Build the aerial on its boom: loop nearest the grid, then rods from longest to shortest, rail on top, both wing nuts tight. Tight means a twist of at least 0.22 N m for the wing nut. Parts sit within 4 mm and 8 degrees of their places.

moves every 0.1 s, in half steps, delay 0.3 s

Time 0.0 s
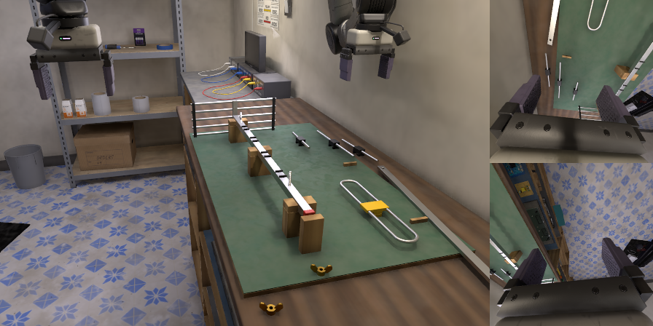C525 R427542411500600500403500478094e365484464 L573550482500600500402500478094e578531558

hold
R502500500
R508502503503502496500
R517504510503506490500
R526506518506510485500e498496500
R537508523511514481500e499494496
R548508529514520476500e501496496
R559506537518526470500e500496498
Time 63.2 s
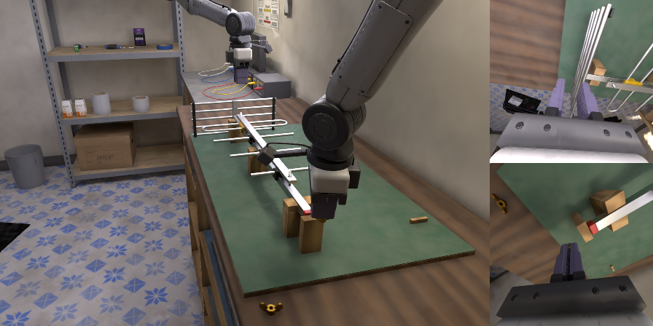C525 R532585392502599515510484598003e553465356 L495570568500600500524500403024e441489620

R494474624496498499500 L497500504
R488478626496500499500e532586547
R484484627
R480490626496500501500
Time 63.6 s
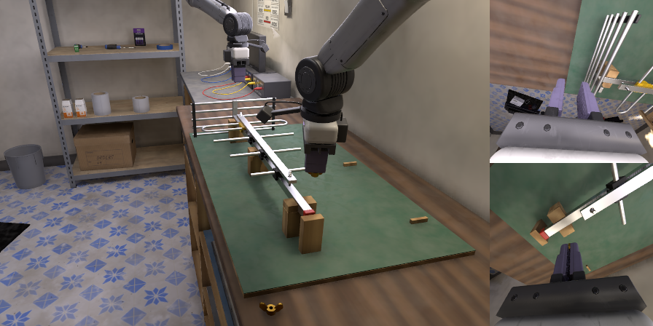C525 R532577418501599513510487599003e558476361 L494570573500600500524500403024e442485623

R472494625496500501500
R468498625496500501500
R468498625
R468498625496500499500e499604623
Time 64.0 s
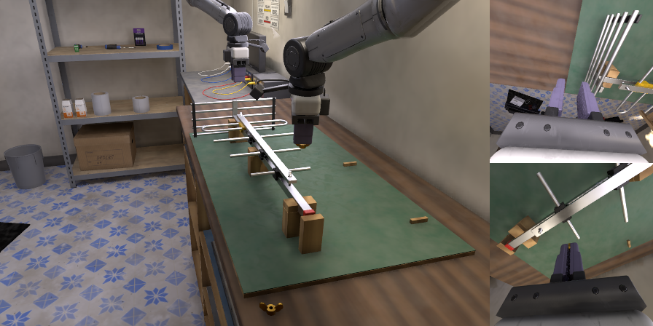C525 R529574444501600510510490599003e563498376 L494570573500600500524500403024e442485623

R468498625496500499500
R468500625496500499500
R468498625496500501500
R466498624496500501500
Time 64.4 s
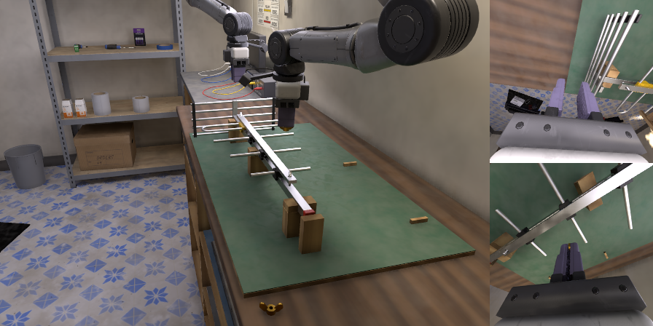C525 R522573470501600507510493599003e563519400 L494570573500600500524500403024e442485623

R462500622496500501500
R457504619
R451506616498500500500
R444510611496500499500
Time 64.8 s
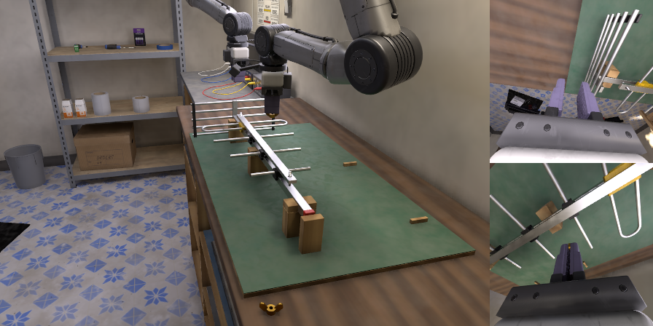C525 R515573496500600504510496599003e556532427 L494570573500600500524500403024e442485623

R441512599
R444512583
R457510559500500502500 L500500498500500498500
R472508538
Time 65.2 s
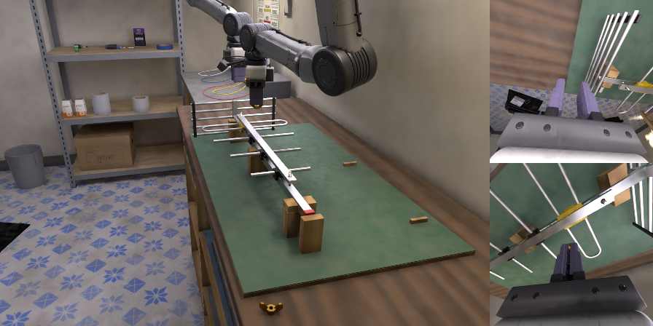C525 R505575520500600501510499600003e545536452 L494570573500600500524500403024e442485623

R487504518500500500500 L500500498500500500500
R495502507 L502500500
hold
hold
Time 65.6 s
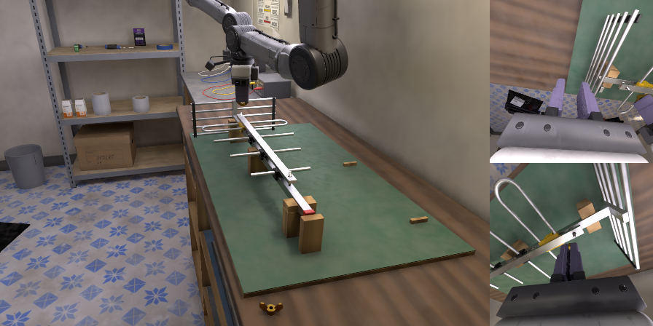C525 R497577531500600500510500600003e538536461 L494570573500600500524500403024e442485623

hold
R498510500
R498520502
R498522502
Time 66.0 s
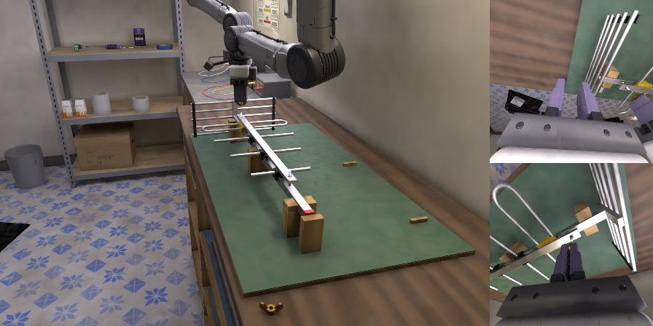C525 R496577532500600500510500600003e538536461 L494570573500600500524500403024e442485623

R500520500
R500516500
R500512500
R500510500
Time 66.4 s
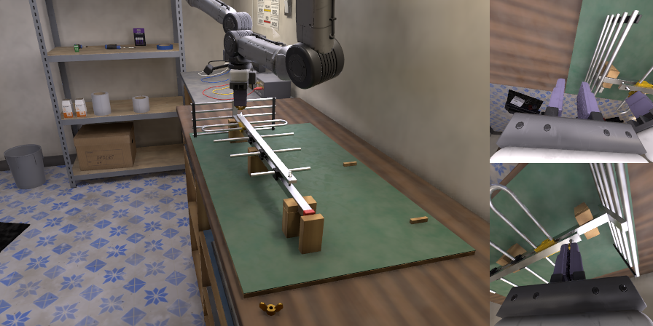C525 R496581532500600500510500600003e538536461 L494570573500600500524500403024e442485623

R500510500
R500508500
R498506500
R500504498
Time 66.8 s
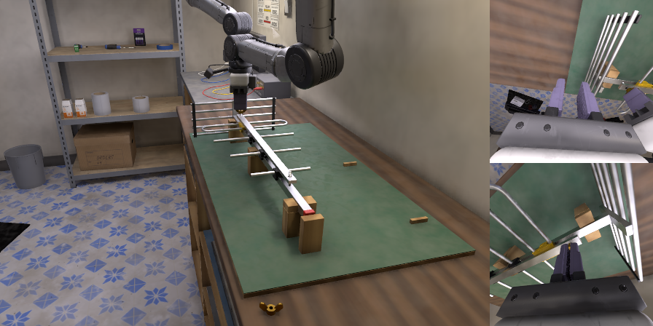C525 R496584532500600500510500600003e537536461 L494570573500600500524500403024e442485623

R500502500
hold
hold
R500502500500500502521
hold
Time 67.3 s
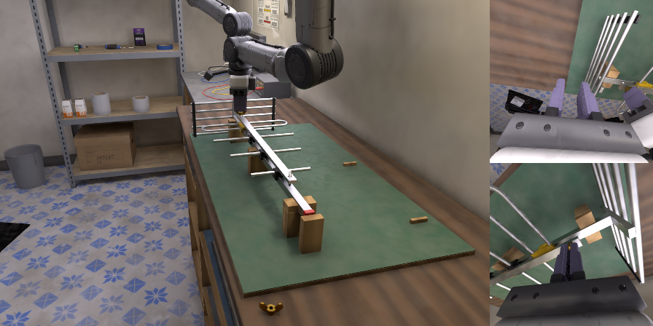C525 R496585532500600500510500600003e537536461 L494570573500600500524500403024e442485623

hold
hold
hold
hold
hold
